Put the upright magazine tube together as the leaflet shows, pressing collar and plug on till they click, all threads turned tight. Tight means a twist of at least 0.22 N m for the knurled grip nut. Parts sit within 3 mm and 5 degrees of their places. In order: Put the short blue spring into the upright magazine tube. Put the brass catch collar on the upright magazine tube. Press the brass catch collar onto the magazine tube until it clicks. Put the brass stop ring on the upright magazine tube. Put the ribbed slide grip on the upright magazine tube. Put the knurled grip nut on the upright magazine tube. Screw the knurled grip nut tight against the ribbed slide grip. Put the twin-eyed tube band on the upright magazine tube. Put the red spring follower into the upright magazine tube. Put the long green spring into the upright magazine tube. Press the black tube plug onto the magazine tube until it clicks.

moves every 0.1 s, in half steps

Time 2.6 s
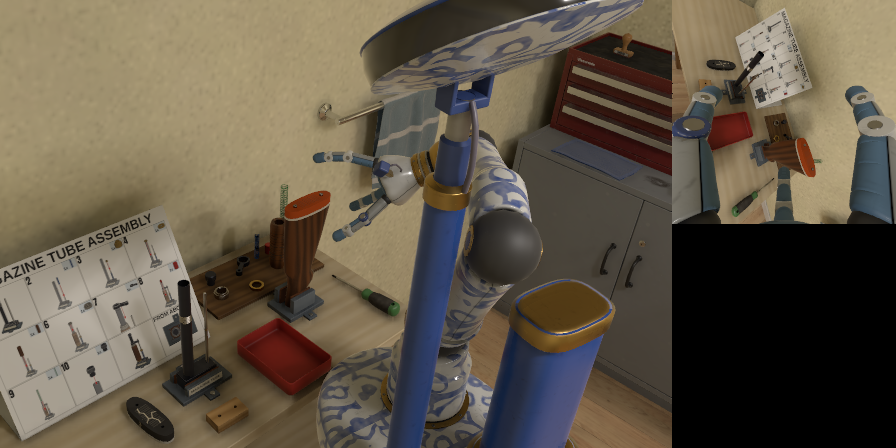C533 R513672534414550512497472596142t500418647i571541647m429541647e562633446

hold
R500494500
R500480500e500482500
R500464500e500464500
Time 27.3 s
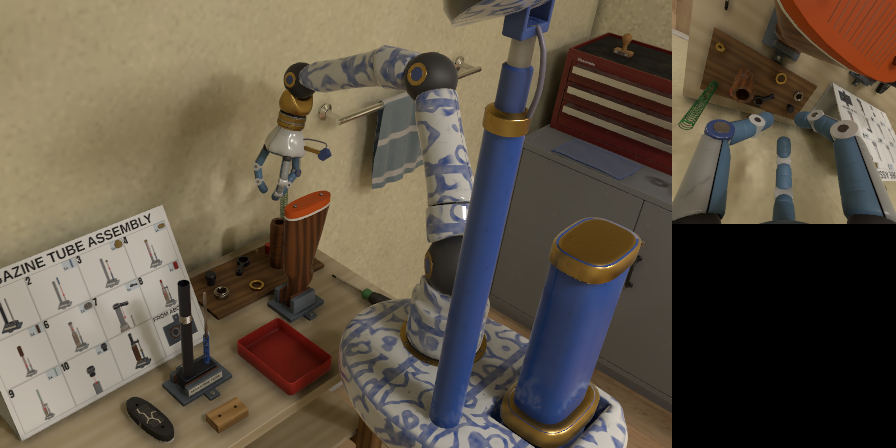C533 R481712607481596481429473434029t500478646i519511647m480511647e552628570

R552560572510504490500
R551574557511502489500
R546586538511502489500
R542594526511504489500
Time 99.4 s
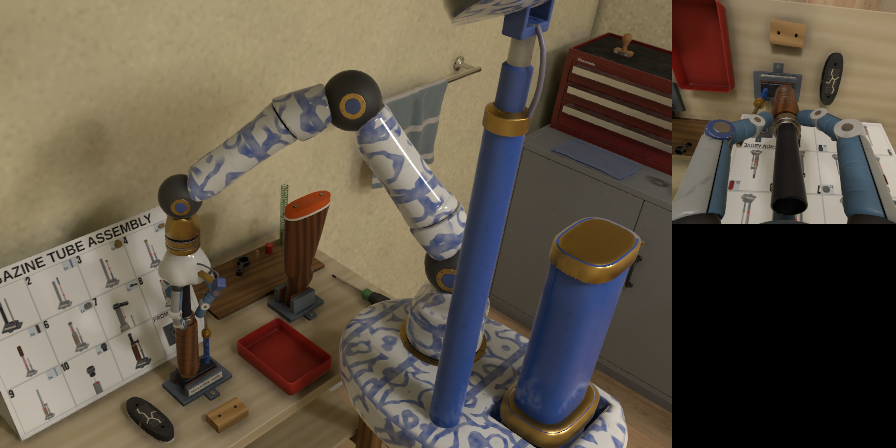C533 R447727518500600500406500466032t500478647i522512647m479512647e515621527

R500500500500588500500t500503499i497499499m503498499
R500500500500610500500t500509496i489494495m512492494
R500500500500614500500t500514493i481491490m519488489
R501498501500614500500t500515493i479490490m520487489
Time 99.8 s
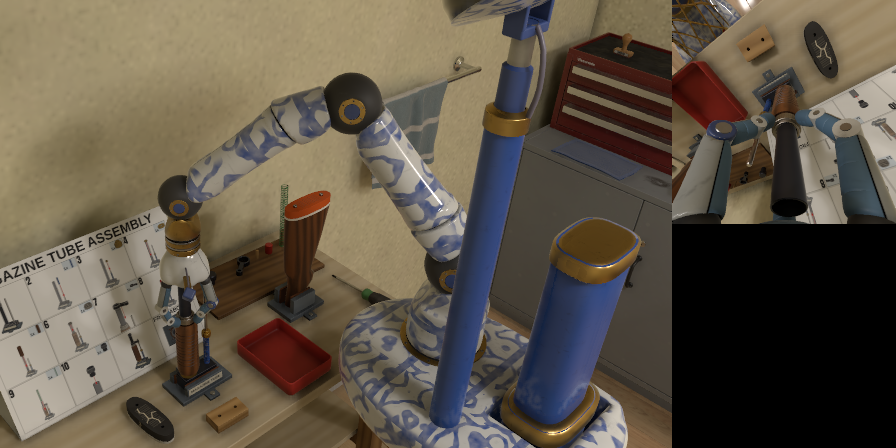C533 R447727517500600500407500536028t500480646i522510646m481512646e515620522

R500498503500606500500t500512495i483493492m515490492
R500498503500570500500t500504499i494498498m505497498
R500498503501522501500t500499500i500501500m499501500
R500498503501460501500t500499499i501502500m498502500
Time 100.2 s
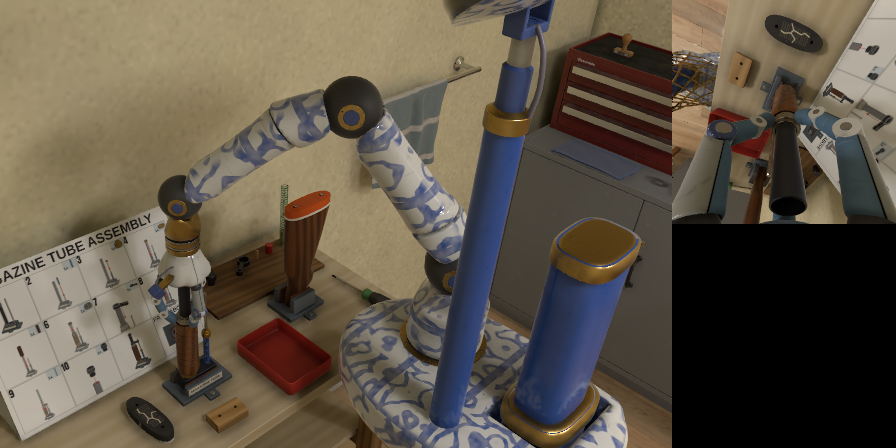C533 R447727517500600500436500577030t500479647i523509646m481512646e515620518

R501498501500412500500t500499499i501502500m497502500
R501500501500390500500t500498500i502502500m497502500
R500500500500386500500t500496500i503502500m496502500
R500500500500384500500
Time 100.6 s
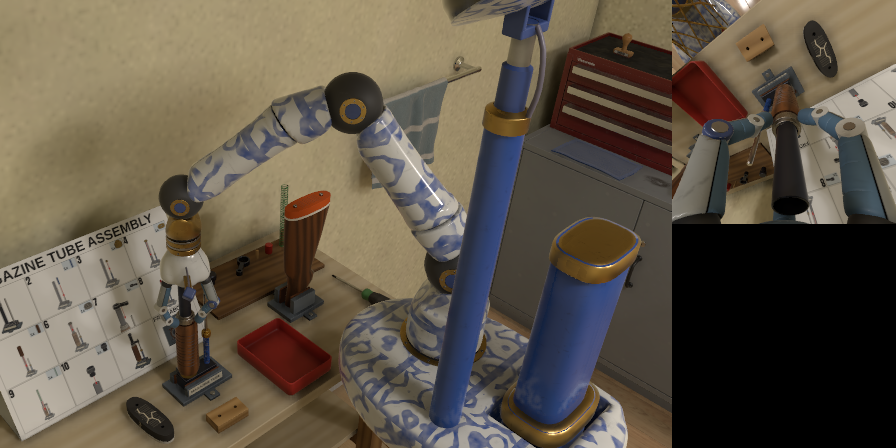C533 R447727518500600500401500517036t500476646i525513646m478514646e515620523

R500500500500392500500t500502500i497500500m502498500
R500500500500432500500i495499500
R500498500500480500500
R500498500500540500500t500503500i496498500m503498500
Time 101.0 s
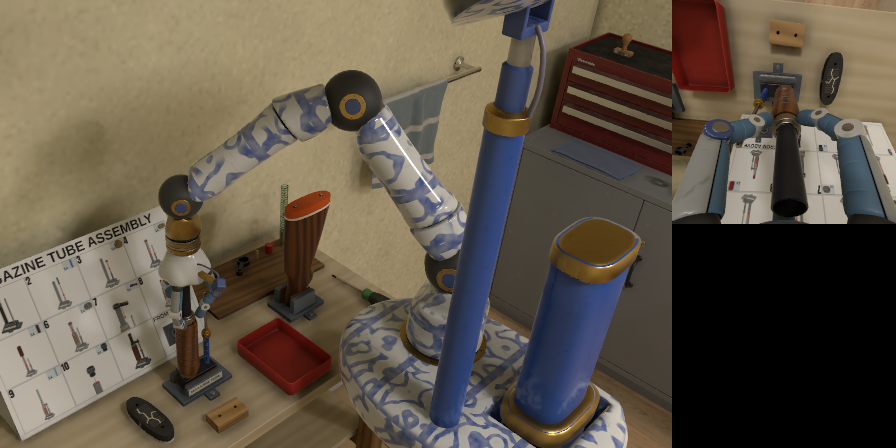C533 R447727518500600500406500467032t500478646i523513646m479512646e515621527

R500500500500586500500i496498500m499500500
R501500499500610500500t500501500i497499499m502498499
R500498500500614500500t500508496i486495494m512493494
R500500503500614500500t500516492i477489487m522487488
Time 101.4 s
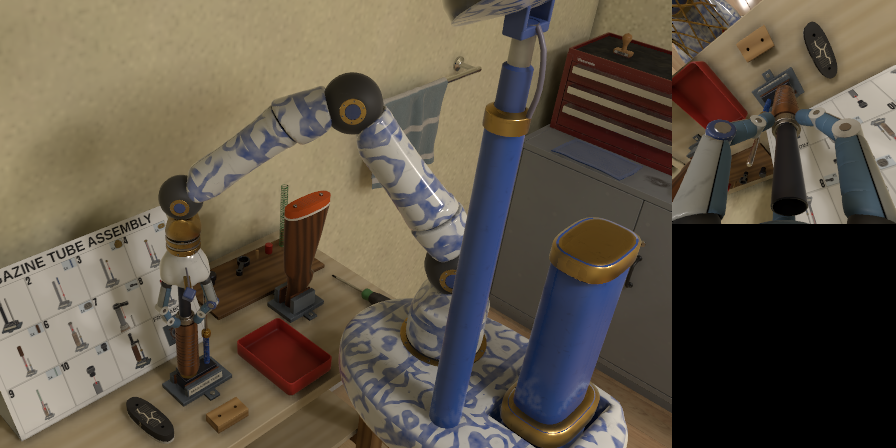C533 R447727517500600500407500536029t500480646i522510647m480512646e515620522

R500500503500606500500t500519490i473487484m525485485
R501498501500570500500m523486486
hold
hold
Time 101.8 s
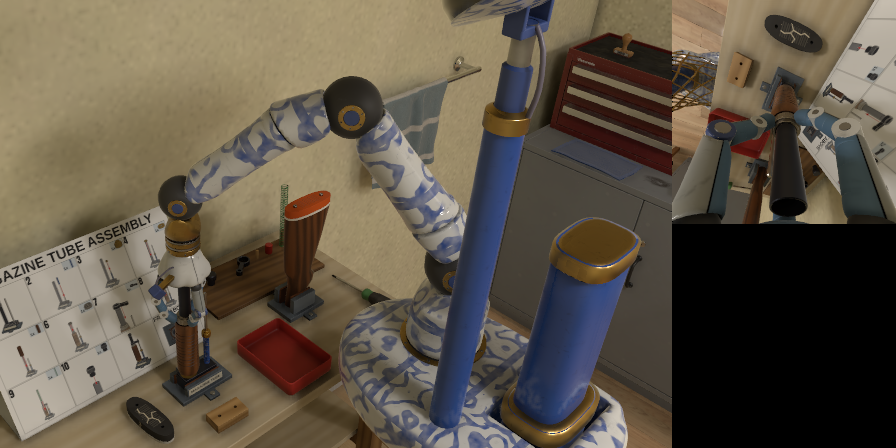C533 R447727517500600500437500577027t500480645i522509646m482511645e515620518

Rt500516492i475490487m519488489
Rt500513494i480492491m516490492
R500498503500502500500t500505498i493497497m506496497
R500498503500496500500t500499500i501500500m499500500
R500498503500456500500t500499500i501501500m499501500
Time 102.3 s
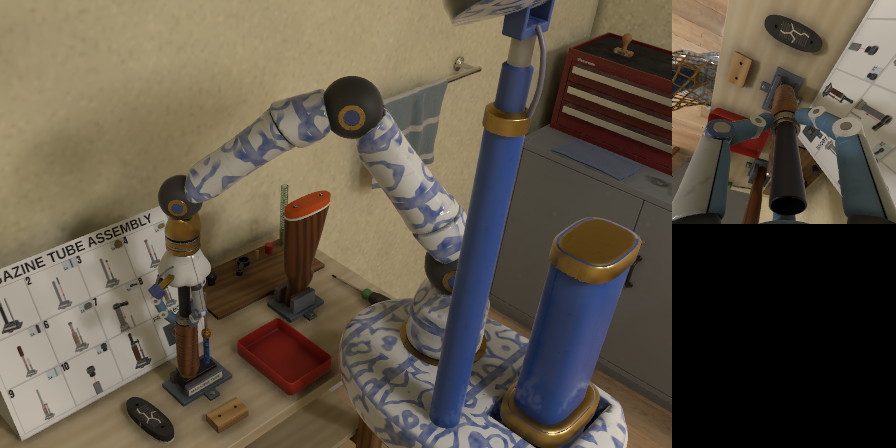C533 R447727517500600500434500575030t500478646i524509646m481511646e515620518

R501498501500412500500t500499500i501501500m499501500
R501500501500390500500t500499500i501501500m498502500
R501500501500386500500t500498500i502501500
R501500499500384500500t500498499i502501499
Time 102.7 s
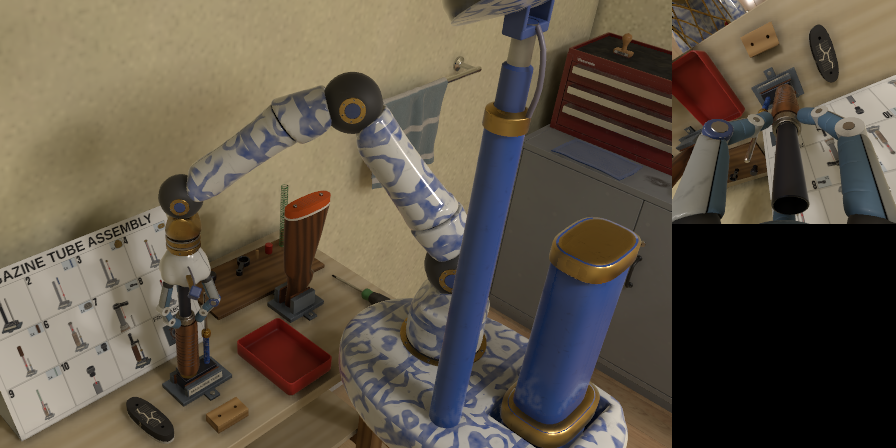C533 R447727518500600500400500506035t500476646i526511646m479513646e515620523

R501500499500392500500t500501501i499503500m500499501
R500500500500432500500t500503501m502498501
R499500499500480500500i500503501m498501501
R499500499500540500500t500501499i497499499m503499499e499500496
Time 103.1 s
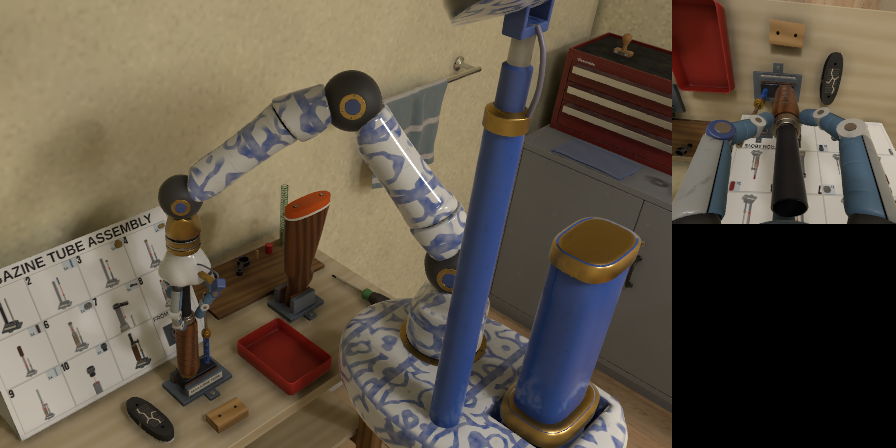C533 R447727518500600500406500467034t500478647i525514646m479512647e515621527

R500500500500586500500t500506496i488493495m511494494
R500498500500610500500t500515493i478487490m522487489
R500498500500614500500t500520490i474486486m526484484
R500498500500614500500m524486486
